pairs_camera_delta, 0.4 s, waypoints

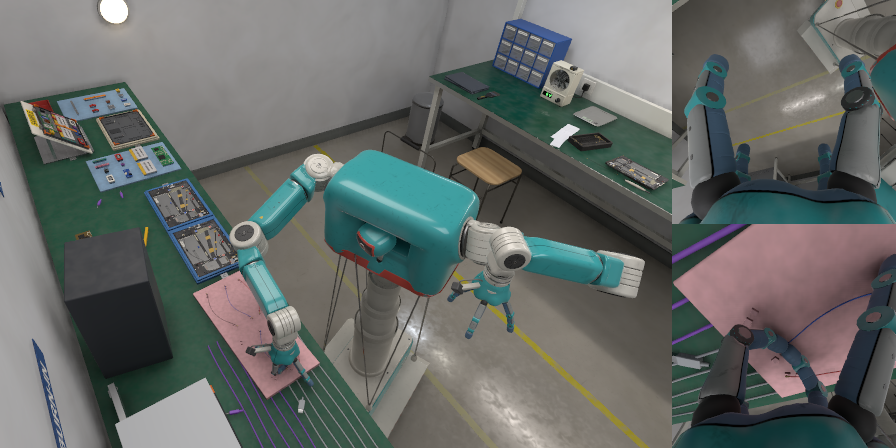R -148 407 1284, -7 74 67, 54 -53 65, 0, tips 0 -5 111, 96 0 109, 0 6 111, -92 0 112. L 339 209 1064, -7 74 67, -83 -41 37, 126, tips 0 73 123, 73 0 123, 0 -73 123, -73 0 123. Base. Camera 1181, 7 -74 -67

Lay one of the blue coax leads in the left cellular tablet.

R: position x=-1 y=-2 z=-1 rotation rx=+0.1 ry=+0.0 rz=+0.0 thumb thumb_x=+0 thumb_y=+3 thumb_z=-3 index index_x=-5 index_y=+0 index_z=+4 middle middle_x=+0 middle_y=-5 middle_z=-4 ring ring_x=+1 ring_y=+0 ring_z=+2 | L: position x=+0 y=+0 z=+0 | base forward=-1 left=+0 turn_left=+0.0
